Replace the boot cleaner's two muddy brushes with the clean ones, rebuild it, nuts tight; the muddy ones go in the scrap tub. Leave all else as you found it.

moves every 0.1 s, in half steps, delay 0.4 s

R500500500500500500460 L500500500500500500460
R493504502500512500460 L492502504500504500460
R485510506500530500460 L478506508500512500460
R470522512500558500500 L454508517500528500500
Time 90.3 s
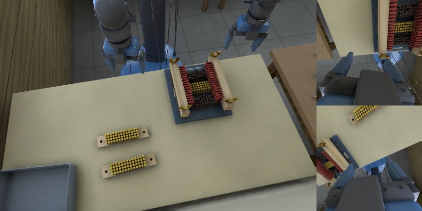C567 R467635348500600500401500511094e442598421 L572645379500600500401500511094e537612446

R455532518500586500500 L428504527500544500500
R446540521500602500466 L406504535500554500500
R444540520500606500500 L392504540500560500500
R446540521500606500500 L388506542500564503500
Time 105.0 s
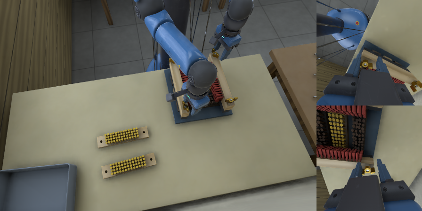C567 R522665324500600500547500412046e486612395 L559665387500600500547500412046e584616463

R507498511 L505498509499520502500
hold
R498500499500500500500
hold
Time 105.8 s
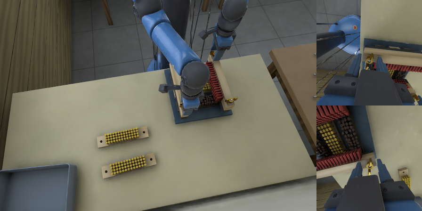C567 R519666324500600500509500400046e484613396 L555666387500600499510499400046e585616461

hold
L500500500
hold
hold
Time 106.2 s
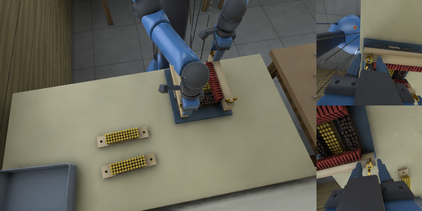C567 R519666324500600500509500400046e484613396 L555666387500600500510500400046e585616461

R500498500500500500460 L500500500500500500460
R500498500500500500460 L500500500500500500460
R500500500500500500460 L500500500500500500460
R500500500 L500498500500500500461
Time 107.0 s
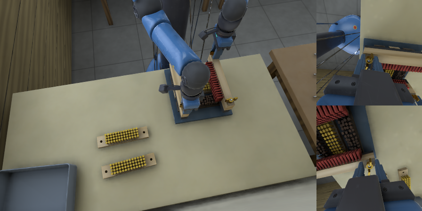C567 R519666324500600500509500400026e484613396 L555666387500600500510500400019e585616461

R500496500 L500498500
R500492500 L500494500
R500490500 L500490500
R500490500 L499488502
R500492500 L499492502
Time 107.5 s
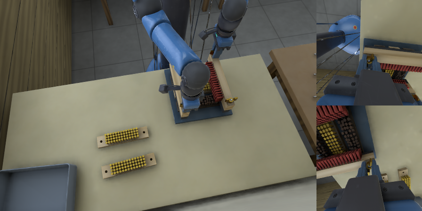C567 R519666324500600500509500400017e484613396 L555666387500600500510500400017e585616461

L500496500
hold
hold
hold
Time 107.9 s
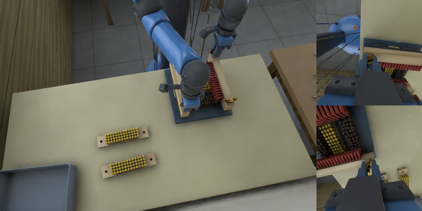C567 R519664324500600500509500400017e485613396 L555664387500600500510500400017e585616461

R499482502 L502480501500502500500
R498466499500502500500 L504464501500506500500
R493464492500518500500 L516464502502524501500
R485472483500536500500 L532476505503548500500
R478492473500550500500 L548498504501570498500
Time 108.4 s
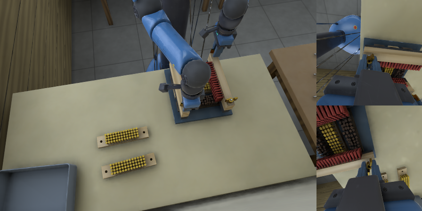C567 R519664324500600500509500400017e485613396 L555664387500600500510500400017e585616461

R473514466500562500500 L556518503498584499500
R470532464499568502500 L559526506498588499500
R468542462499570502500 L558528507500588500500
R467546461500572500500 L556528506500588500500
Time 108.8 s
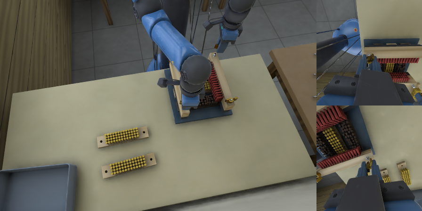C567 R518658323500600500500500400017e485612394 L558657387499600500496500400017e584616461

R465552460500576500500 L558526505498588499500
R468558460500574500500 L559524506500588497500
R477570471500554500500 L559526506500588497500
R487580484497532500500 L558526505498588499500
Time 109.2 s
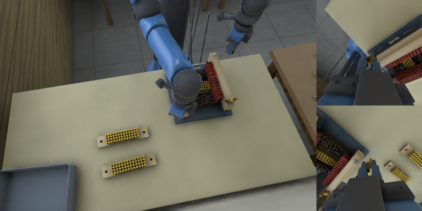C567 R511663314500600500447500415017e484610389 L572662388499600500431500427017e580615467

R493576492497516500500 L558526505500588500500
R498562499 L558526505501588498500
R500548500 L555532505500584497500
R502534501500500500500 L542554505498564499500
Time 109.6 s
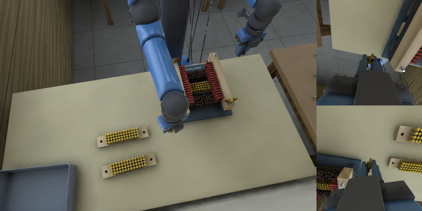C567 R505677306500600501412501452017e483607382 L585668390500600500401500486017e573614469

R500520500 L528574504498542499500
L512580501500522497500
L503570500
L500546500
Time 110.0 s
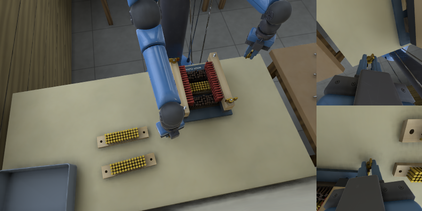C567 R504692305500600500409500458017e484604377 L597675391500600500413500549017e568615465

L500524500
L500510500
hold
hold
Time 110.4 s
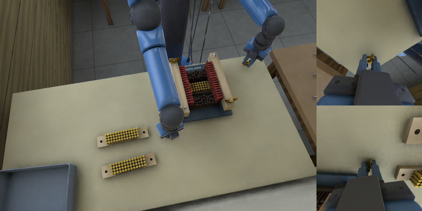C567 R504694305500600500409500459017e484603376 L601691391500600500424500565017e568615462

R500500500500500500529 L499500502500500500529
hold
hold
hold
L500498500
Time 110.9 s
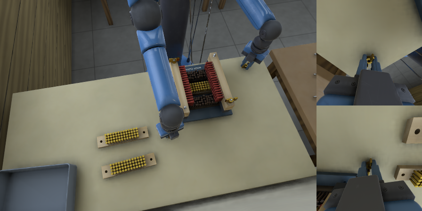C567 R504694305500600500409500459017e484603376 L601695391501600500424500565017e568616461

hold
R500496500 L500496500
R500480500 L500484500
R500462500 L500466500
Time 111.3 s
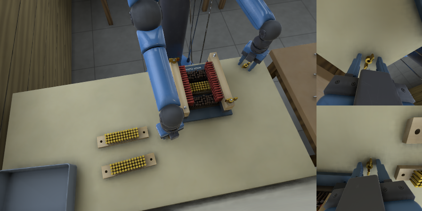C567 R504694305500600500409500459046e484603376 L601695391501600500424500565046e568616462

R502440501 L500442500
R502420507500504500500 L497426498
R501408528500520500500 L489426481500506500500
R504406554500536500500 L477434461502514501500
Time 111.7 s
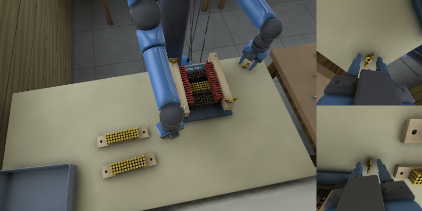C567 R504691305500600500409500459046e484604377 L601692391500600500424500565046e568616462

R508420580500556500500 L459446435502522501500
R509440601502572501500 L447458415500528500500
R510464617503582500500 L442462406499532502500
R510478623501588498500 L441462403499534502500
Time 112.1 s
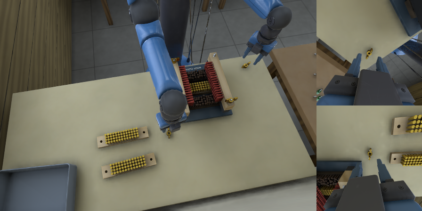C567 R504673309500600500405500468046e482608384 L599677388501600500427501568046e568615463

R509484624501588498500 L441462403500532500500
R511486625503588500500 L440462405502532501500
R511488625503590500500 L440464405500532503500
R510488623503588500500 L442468406499532502500
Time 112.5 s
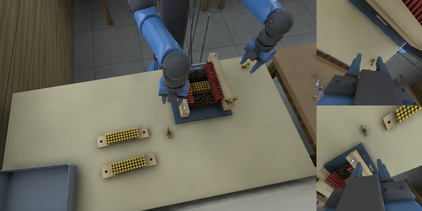C567 R506661332500600499403500523046e479616403 L588667370500600500443500582046e576618451

R511494615503582500500 L444480410499530502500
R509500599500572500500 L449494419500526500500
R506506571500552500500 L465504442500520500500
R505510542501530498500 L479508466499512502500
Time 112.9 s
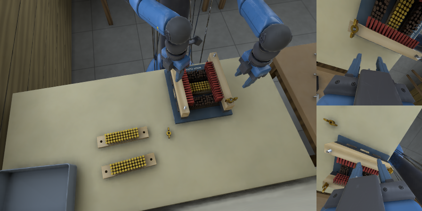C567 R508658360500600499438500579046e471618425 L574659348500600500465500594046e577617429

R502508520503514500500 L491506485
hold
hold
hold
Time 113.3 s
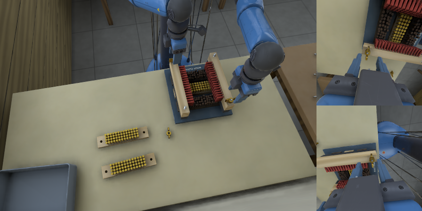C567 R510658378500600499480501598046e460617437 L565658333500600501483499599046e574613411

hold
hold
hold
R500500500
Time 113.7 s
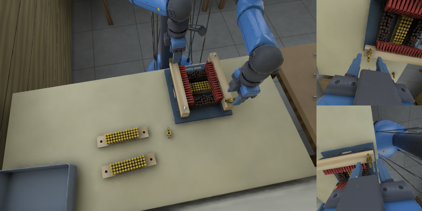C567 R510659380500600500484500599046e458616438 L564659332500600500484500599046e574612410

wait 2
R500516500 L500516500
R500532500 L500532500
R500538500 L500538503
R500536500498500499500 L500534503
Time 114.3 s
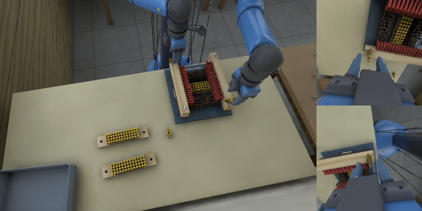C567 R510659379500600500484500599046e459616438 L564659332500600500484500599046e574612410

R500522500 L500520500
hold
L500500500
hold
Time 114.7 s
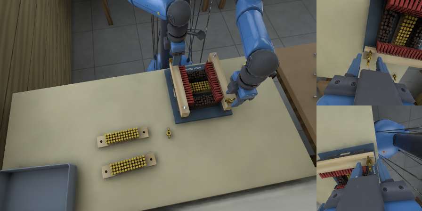C567 R510664379500600501484499599046e458616439 L564664332500600500484500599046e574613411

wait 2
R500498500500500500460 L500498500498500499460
R500500500500500500460 L500498500498500499460
R500500500500500500460 L500500500500500500460
R499500502500500500461
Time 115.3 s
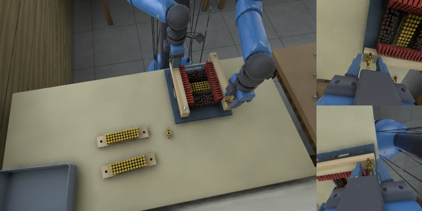C567 R510667379500600500484500599046e457616439 L564667332500600500484500599046e574613411

L500500500500500500460
L500500500500500500472
hold
hold
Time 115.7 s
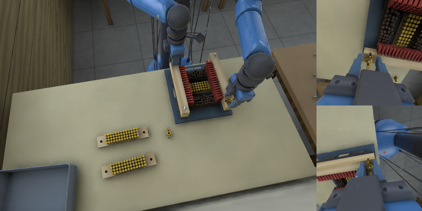C567 R510667379500600500484500599019e458616439 L564667332500600500484500599035e574613411

R500498500500476500500 L500500500500476500500
R500498500500430500500 L500500500500432500500
R500498500500400500500 L500500500500400500500
R500498500500392500500 L500500500500392500500
R500498500500390500500 L500500500500392500500
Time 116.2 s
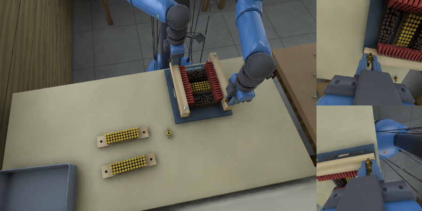C567 R510667379500600500484500599018e457616439 L564667332500600500484500599018e574613411

R500498500500392500500 L500500500500392500500
R500498500500396500500 L500500500500394500500
R500500500500402500500 L500500500500402500500
R500500500500428500500 L500500500500428500500
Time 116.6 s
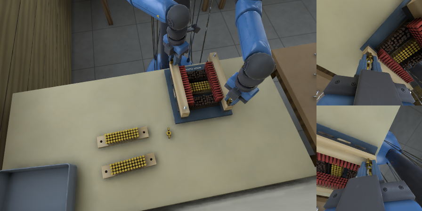C567 R510667379500600500426500568018e458616439 L564667332500600500427500568018e574613411

R500500500500466500500 L500500500500466500500
hold
hold
R500500500500500500528 L500500500500500500528
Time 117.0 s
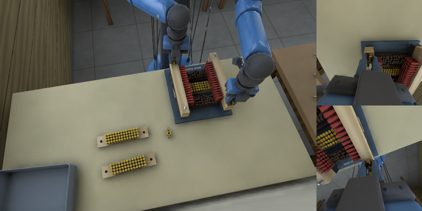C567 R510667379500600500400500495018e458616439 L564667332500600500400500495018e574613411

hold
hold
hold
hold
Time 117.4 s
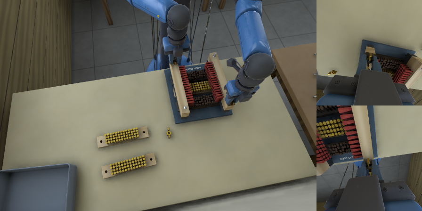C567 R510667379500600500402500480018e458616439 L564667332500600500402500480018e574613411

hold
R498498503 L498498503
R489496514500492500500 L490496513500492500500
R479494524500484500500 L479494524500484500500
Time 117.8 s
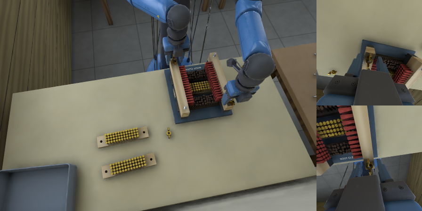C567 R510667379500600500402500480046e458616439 L564667332500600500402500480046e574613411

R470494525500480500500 L469494526500480500500
R464494520500480500500 L464494520500480500500
R460496502500480500500 L460496502500480500500
R462498483500482500500 L462498483500482500500
R472500465500482500500 L472498465500482503500
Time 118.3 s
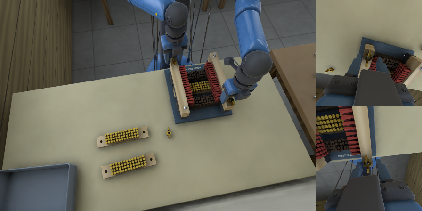C567 R508667382500600500403500474046e455615442 L562667334500600500403500474046e573614413

R486500453499480502500 L487500452500480503500
R510500442499480502500 L509500441500480500500
R531500438500482500500 L531500438500482500500
R544500451500482500500 L544498453500482500500
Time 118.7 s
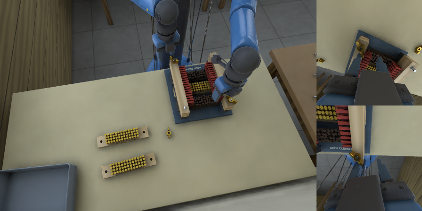C567 R500666383500600500408500460046e454613448 L554666335501600500408501460046e571613413

R550500476500482500500 L550500476500480500500
R546498503500482500500 L546500503498482499500
R538496522498480499500 L538498522498482499500
R523498536498480499500 L524498537498480499500
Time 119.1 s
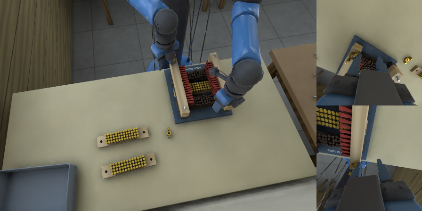C567 R501666372500600500416500446046e462616440 L555666324500600500415500447046e570609402

R507498543500482500500 L505498545500480500500
R481500546500482500500 L480500548500482500500
R461500543501480498500 L461500543500482500500
R451500527501480498500 L452500526500482500500
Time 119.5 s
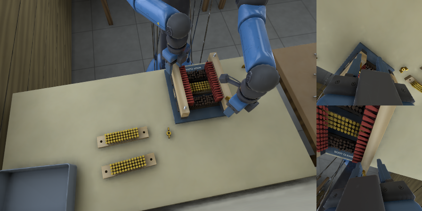C567 R510666370500600500425500434045e463617434 L564666322500600500424500435046e573609402

R453498504500482500500 L452498503500480500500
R462500480500482500500 L462498480502480501500
R476500463500480500500 L478500463502480501500
R496500453500480503500 L496500453500482500500
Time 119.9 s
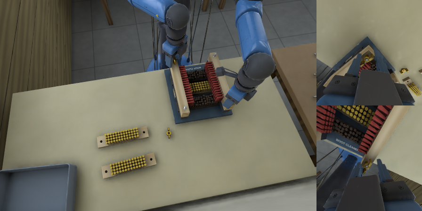C567 R508666379500600500435500424046e457615441 L562666332500600500435500424046e573613411

R516500451500482503500 L516500451500482500500
R542500457500482500500 L542500457500480500500
R560498469498480499500 L560498469500480500500
R562498485498480499500 L561498487497482500500
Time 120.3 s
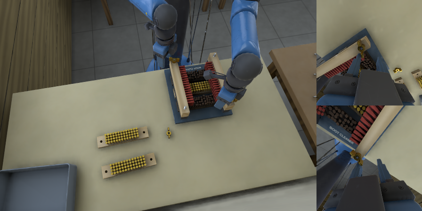C567 R499665377501600500448500415046e459615445 L554665329500600500448500415046e570611407

R554500509500482500500 L555500508497482500500
R536498528500482500500 L539500528500482500500
R520498539500480500500 L521498542501482498500
R499498543500480500500 L498498544501480498500
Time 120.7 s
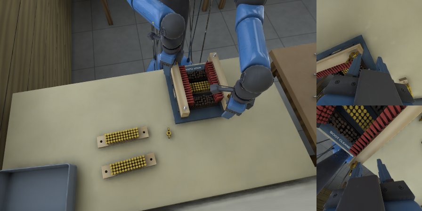C567 R505666369500600500459500409046e464617434 L559665321500600501459501409046e572607399

R481498541500482500500 L481500541500480500500
R459498529501482498500 L458500528500482500500
R443500514501480498500 L443500514500482500500
R444500494500480500500 L445498492500480500500
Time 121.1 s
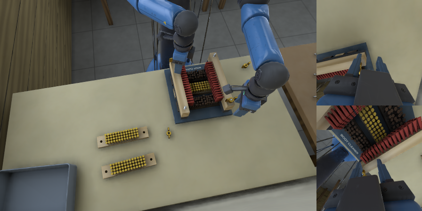C567 R515665372500600500475500403046e464618432 L570665324500600500475500403046e575610404

R459500478500482500500 L459498475500480500500
R481500462500482500500 L481498462500482500500
R502500456499480502500 L502500456502482501500
R522500459499480502500 L523500457500480500500
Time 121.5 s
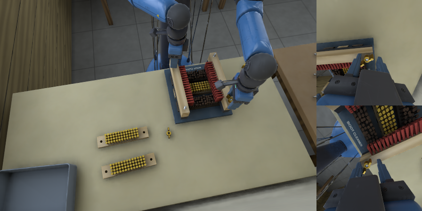C567 R508665378500600500490500400046e458616440 L562665330500600500490500401046e573612409

R540500468500482500500 L540500468500480500500
R558498487500482500500 L559500490499482502500
R568498508500480500500 L568498508499482502500
R559498526500480500500 L559498526498480499500
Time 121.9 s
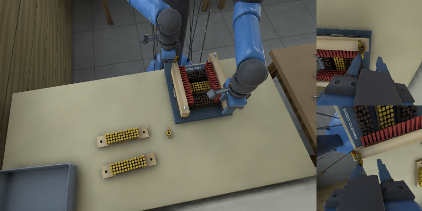C567 R503665371500600500505500400046e462616439 L557665324500600500505500400046e571609402

R540498539500482500500 L540500539498480499500
R515498545500482500500 L515500545500482500500
R494500543498482499500 L494498543501482498500
R475502531500480497500 L474500533501482498500
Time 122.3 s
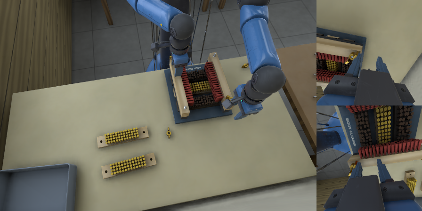C567 R514665368500600500520500402046e466618431 L568665320499600500520500402046e574608400

R461502518501480498500 L461502518500482500500
R450502496500482500500 L451504497500480500500
R451504482 L451504482
R478504495502532501500 L477504494500534500500
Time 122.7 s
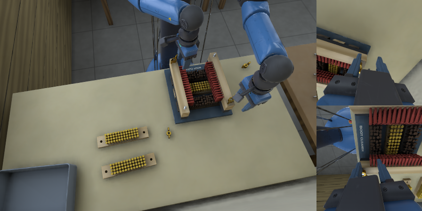C567 R519665377500600500534500406046e462617433 L573665329500600500534500406046e576612409

R506504515502574501500 L506504515500576500500
R512502517500560500500 L514502518502560501500
R505500509500524500500
L502498501500504500500
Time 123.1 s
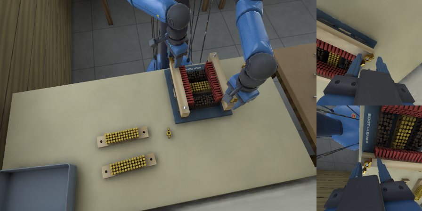C567 R509666377500600500545499411046e459616439 L563666330500600500546500411046e573612409

L498500499
R500500497
hold
hold
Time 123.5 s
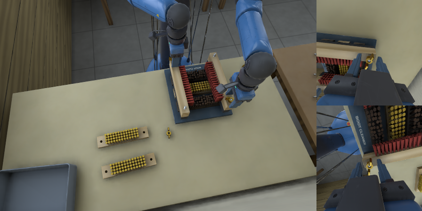C567 R510666380500600500509500400046e458616439 L564666332500600500509500400046e574613411

R502498501 L502498501
L502498501
hold
hold
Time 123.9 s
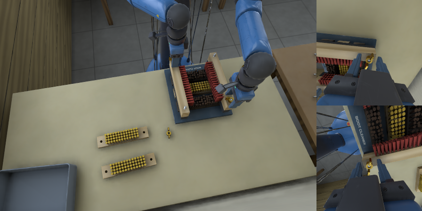C567 R510666379500600500509500400046e458616439 L564666332500600500509500400046e574613411

R500500500500500500460 L500500500500500500460
R500500500500500500460 L500500500500500500460
R500500500500500500460 L502500501500500500460
R502498501500500500461
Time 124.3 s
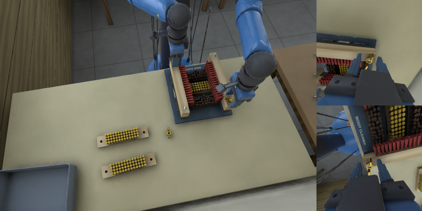C567 R510666379500600500509500400046e458616439 L564666332500600500509500400046e574613411

L500498500500500500460
R500500500
hold
hold
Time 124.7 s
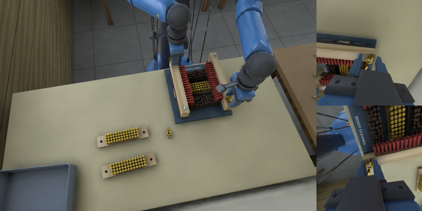C567 R510666379500600500509500400018e458616439 L565666332500600500509500400034e574613411

hold
R500494500 L500496500
R500490500 L500492500
R500490500 L500490500
R499490502 L500490500
L500492500
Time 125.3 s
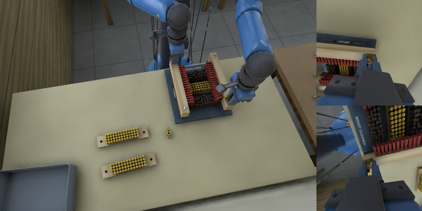C567 R510666379500600500509500400017e458616439 L564666332500600500509500400017e574613411

hold
R500498500
hold
L499498502
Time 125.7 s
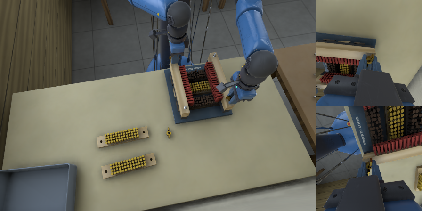C567 R510664379500600500509500400017e458616439 L564664332500600500509500400017e574613411

R500484500 L499484502
R497468500 L502470501500502500500
R482466496499508502500 L509464495500518500500
R461476492499516502500 L516468490500540500500
R433504485500526500500 L526490483500566500500
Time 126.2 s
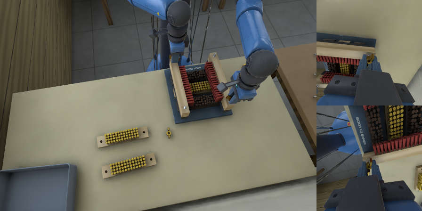C567 R510664379500600500509500400017e458616439 L564664332500600500509500400017e574613411

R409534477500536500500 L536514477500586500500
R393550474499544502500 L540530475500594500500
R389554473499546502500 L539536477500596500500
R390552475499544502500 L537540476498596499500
